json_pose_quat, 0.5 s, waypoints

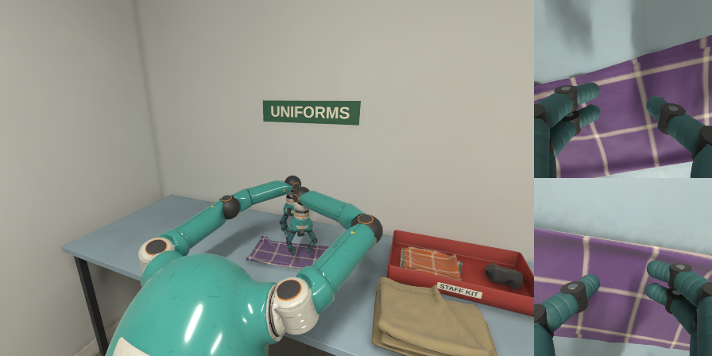R 534 -84 79, 0 0 -100, -44 90 0, 42, tips 0 -30 145, 12 29 146, -12 29 147. L 661 5 76, 2 0 -100, -9 -100 0, 43, tips 0 31 146, 12 -29 147, -12 -29 147. Base. Camera -442 -457 735, 84 45 -32, 46 -89 -3
{"right": {"position": [0.534, -0.084, 0.079], "rotation": [0.001, -0.225, 0.974, 0.000], "gripper": 0.042, "thumb": [0.000, -0.030, 0.145], "index": [0.012, 0.029, 0.146], "middle": [-0.012, 0.029, 0.147]}, "left": {"position": [0.661, 0.005, 0.076], "rotation": [0.001, -0.999, 0.044, -0.011], "gripper": 0.043, "thumb": [0.000, 0.031, 0.146], "index": [0.012, -0.029, 0.147], "middle": [-0.012, -0.029, 0.147]}, "base": [0.000, 0.000, 0.000]}

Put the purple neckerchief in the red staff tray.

{"right": {"position": [0.525, -0.046, 0.050], "rotation": [-0.002, -0.088, 0.996, 0.001], "index": [0.012, 0.030, 0.146], "middle": [-0.012, 0.030, 0.146]}, "left": {"position": [0.659, -0.021, 0.047], "rotation": [-0.003, -0.996, -0.086, -0.001], "index": [0.012, -0.030, 0.146]}}
